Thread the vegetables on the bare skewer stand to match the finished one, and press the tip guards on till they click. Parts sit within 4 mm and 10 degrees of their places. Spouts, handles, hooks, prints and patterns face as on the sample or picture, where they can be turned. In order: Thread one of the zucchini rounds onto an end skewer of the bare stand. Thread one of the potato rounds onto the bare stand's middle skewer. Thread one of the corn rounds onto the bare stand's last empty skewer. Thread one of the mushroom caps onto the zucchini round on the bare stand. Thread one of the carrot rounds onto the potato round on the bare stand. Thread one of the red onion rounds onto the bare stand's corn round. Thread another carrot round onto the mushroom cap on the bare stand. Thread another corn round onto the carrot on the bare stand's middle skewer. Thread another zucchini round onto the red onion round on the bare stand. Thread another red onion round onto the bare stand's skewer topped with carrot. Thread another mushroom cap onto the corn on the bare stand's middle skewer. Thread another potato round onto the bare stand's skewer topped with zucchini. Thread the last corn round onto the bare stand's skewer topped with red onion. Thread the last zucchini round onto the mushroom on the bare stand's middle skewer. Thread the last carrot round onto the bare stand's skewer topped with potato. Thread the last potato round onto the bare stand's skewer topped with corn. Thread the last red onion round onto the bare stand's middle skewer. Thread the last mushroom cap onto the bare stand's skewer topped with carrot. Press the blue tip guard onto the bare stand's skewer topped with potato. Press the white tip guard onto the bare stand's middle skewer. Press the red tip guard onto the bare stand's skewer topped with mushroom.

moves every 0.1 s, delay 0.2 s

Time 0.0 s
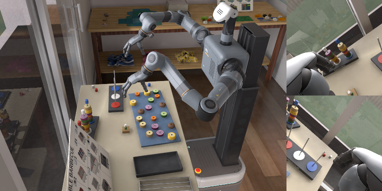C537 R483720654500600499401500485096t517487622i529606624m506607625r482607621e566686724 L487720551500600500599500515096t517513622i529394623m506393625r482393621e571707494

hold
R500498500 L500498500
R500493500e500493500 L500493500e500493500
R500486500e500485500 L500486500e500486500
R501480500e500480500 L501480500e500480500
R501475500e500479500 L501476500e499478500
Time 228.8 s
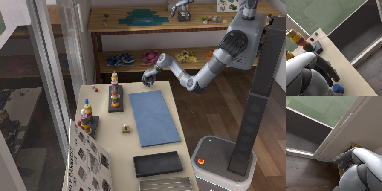C537 R563685728500600499412500547096t517487622i529606623m506607625r482607621e672651734 L508776654500600500600500500021t517472623i525435625m506435624r487460566e573726572

Lt500497500i500505500m500504500
Lt500502500i500500499m500504500
Li500499499m500504500
Lt501496499i500503499m500500499
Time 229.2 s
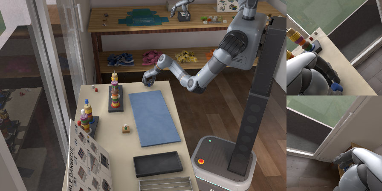C537 R563685728500600499412500547096t517487622i529606623m506607625r482607621e672651734 L509777654500600500600500500013t516469624i525439625m506439624r487460566e573726572

L500499500t501491498i499506499m500500499r500500498
L500492500t501492499i500505500r500500497
L498482500m500501500
L492470498t501493499i500505499m500502500r500500497
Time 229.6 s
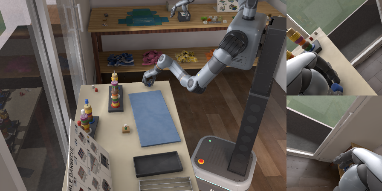C537 R563685728500600499412500547096t517487622i529606623m506607625r482607621e672651734 L509777654500600500600500500013t517469623i525440625m506440624r487460566e573726572

L485461496t501493498i500506498m500503499r500500497e486492497
L473462493500501500500t501492498i499507498m500504499
L462468489r500500497
L457472488t501491498
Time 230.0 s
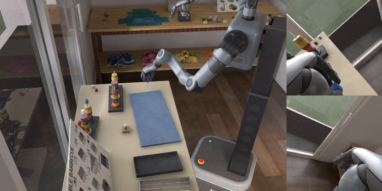C537 R563685728500600499412500547096t517487622i529606623m506607625r482607621e672651734 L505765653500600500600500500012t516469624i525440625m506440624r487460562e570724571

L457473489r500499497
L457474488500501501500
L457473488r500499498
L457473488t501490498r500499498
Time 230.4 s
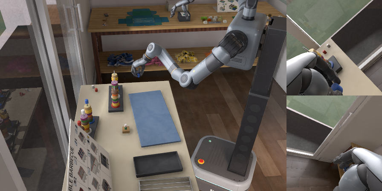C537 R563685728500600499412500547096t517487622i529606623m506607625r482607621e672651734 L488752648501600500600499499011t516469624i525441625m506441624r487459559e561717572

L456473488t502489497r500499499
L457474489i499507498r500499499
L458474489500501500500i499508497m500504498
L464478490
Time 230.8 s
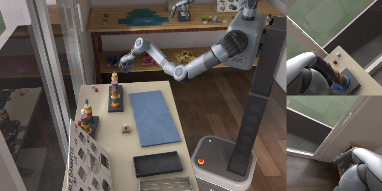C537 R563685728500600499412500547096t517487622i529606623m506607625r482607621e672651734 L468741643500600500600500498011t516468624i525441625m506441625r487458557e552708575

L471484492
L481494495
L491502497
L497504499500500501500
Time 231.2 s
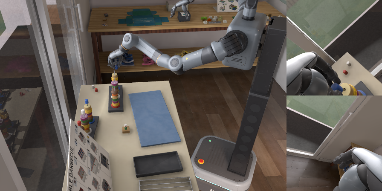C537 R563685728500600499412500547096t517487622i529606623m506607625r482607621e672651734 L452731640501600500600499497011t516469624i525441625m506441624r486457556e545696580

hold
L501501500
hold
Lt502486496i499508497
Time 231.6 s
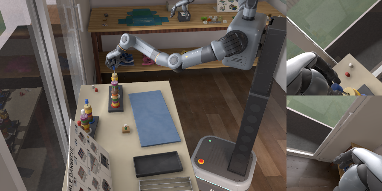C537 R563685728500600499412500547096t517487622i529606623m506607625r482607621e672651734 L450732639500600500600500497011t516469624i525441625m506441624r486457556e545695582

L500502500t502481494i499511496m500506497
L500505500
L500506500t503481493i499512496m500507497
L500506500
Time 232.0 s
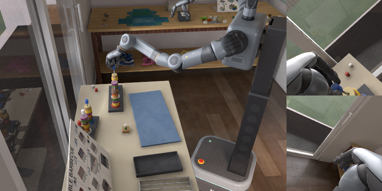C537 R563685728500600499412500547096t517487622i529606623m506607625r482607621e672651734 L450733639500600500600500497010t516468624i525441625m506441624r486457556e545695581

L500505501
L501505501
L501508500
L500510500
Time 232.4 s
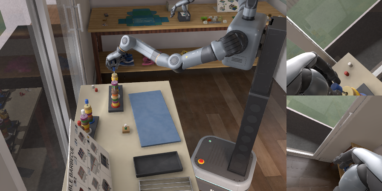C537 R563685728500600499412500547096t517487622i529606623m506607625r482607621e672651734 L450735639500600500600500497010t516468623i525441625m506441624r486457556e545696582

L500500500
hold
hold
hold
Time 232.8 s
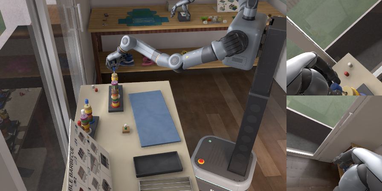C537 R563685727499600499412500547096t517487622i529606623m506607625r482607621e672651734 L450735639500600500600500497010t516468623i525441625m506441624r486457556e545696582

L500499499
hold
hold
L499501499
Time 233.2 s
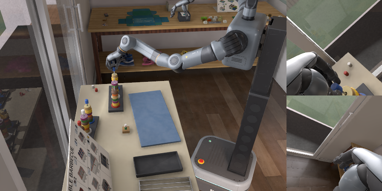C537 R563685728500600499412500547096t517487622i529606623m506607625r482607621e672651734 L450735639500600500600500497010t516468623i525441625m506441624r486457556e545696582

L499502499
L500502498
L501501498
L501501498
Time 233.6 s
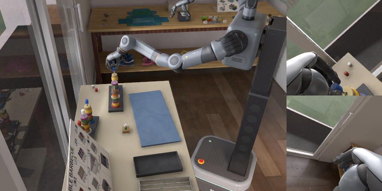C537 R563685728500600499412500547096t517487622i529606623m506607625r482607621e672651734 L450735639500600500600500497010t516468623i525441625m506441624r486457556e545696582

L501501499
L501501500
L501501501
L500501501t504482495i499513495
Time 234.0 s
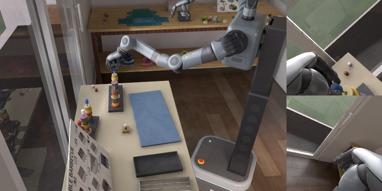C537 R563685728500600499412500547096t517487622i529606623m506607625r482607621e672651734 L450735639500600500600500497010t516468623i525441625m506441624r486457556e545696581

L499501501
hold
L499499500
L500499499
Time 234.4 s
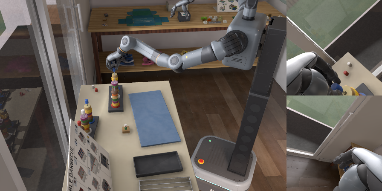C537 R563685728500600499412500547096t517487622i529606623m506607625r482607621e672651734 L450736639500600500600500497010t517468623i525441625m506442624r486457556e545696582

hold
hold
hold
L500501499
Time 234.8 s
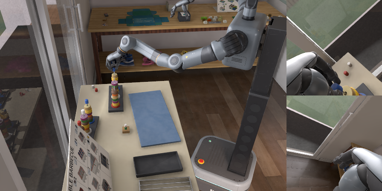C537 R563685728500600499412500547096t517487622i529606623m506607625r482607621e672651734 L450736639500600500600500497010t517468624i525441625m506442624r486457556e545696582

L500503499t502481494m500505498
L500505499
L500506499
L500506499
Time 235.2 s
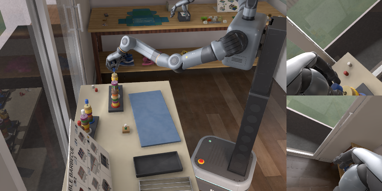C537 R563685728500600499412500547096t517487622i529606623m506607625r482607621e672651734 L450736639500600500600500497010t517468624i525441625m506442624r486457556e545696582

L500506499
L500507499
L500507499
L499501500
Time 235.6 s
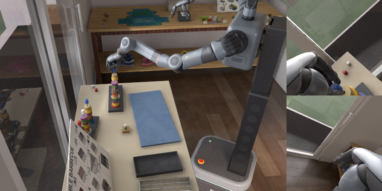C537 R563685728500600499412500547096t517487622i529606623m506607625r482607621e672651734 L450738639500600500600500497010t516468624i525441625m506442624r486457556e546697582

L499500499
hold
hold
hold
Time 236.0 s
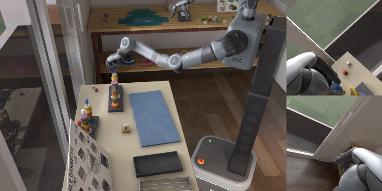C537 R563685728500600499412500547096t517487622i529606623m506607625r482607621e672651734 L450738639500600500600500497010t516468624i525442625m506442624r486457556e546697582

hold
L500502499t504477492i499515494m500507497
L500504499t506466485i498520491m500513494r500500501
L500508499t506463482i498522490m500514493
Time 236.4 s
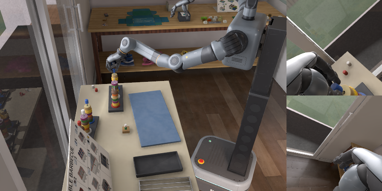C537 R563685728500600499412500547096t517487622i529606623m506607625r482607621e672651734 L450738639500600500600500497010t516468624i525442625m506442624r486457556e546697582

L500512499
L500515499t506463482
L500519499i498522490r500500499
L500521498i498520491m500516491
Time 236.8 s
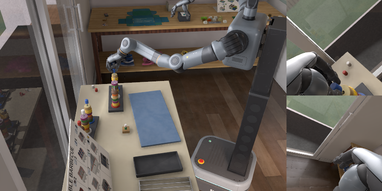C537 R564685727499600499412500547096t517487622i529606623m506607625r482607621e672651734 L450738639499600500600501497008t516467623i524442624m506442624r486457557e546697583

L500522498
L499522498
hold
hold
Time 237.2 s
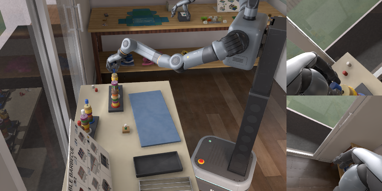C537 R564684727499600499412499547096t517487622i529606623m506607625r482607621e672651734 L450739639498600501600502497008t516466623i524442625m506442623r486457556e546697583

L499512498
L499504498
L499500498
L499497498
L500497499
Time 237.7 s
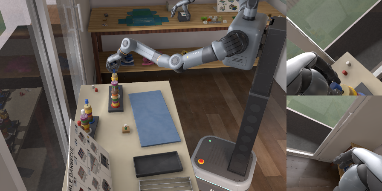C537 R564685728499600499412500547096t517487622i529606623m506607625r482607621e672651734 L450739639499600500600501497008t516467623i524442624m506442623r486457556e546697583

L500497499
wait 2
L500499499t502480493i499511496m500508496
L500501499t500499500i500501500m500501500
Lt500501500i500499500m500499500
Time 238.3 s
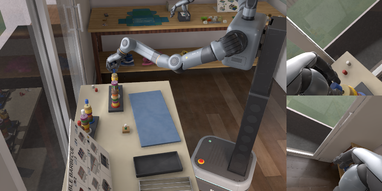C537 R563685728500600499412500547096t517487622i529606623m506607625r482607621e672651734 L450739639500600500600500497008t516467623i525442625m506442624r486457556e546697582

Lt500501500i500499500m500498500
Lt500501499i500498499m500497499
Lt500501499i500498500m500497500
Lt500503499i500496500m500495500
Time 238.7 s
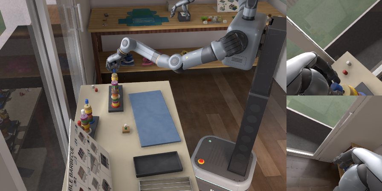C537 R563685728500600499412500547096t517487622i529606623m506607625r482607621e672651734 L450739639500600500600500497013t517470624i525439625m506441624r486457556e546697582

L500499500t500504500i501494500m500495501r500500501
L500491500t500508500i501491500m500491501r500501505
L500480500t500511501i501487500m500487501
L500467500t500512500i501487500m500486500r500501505
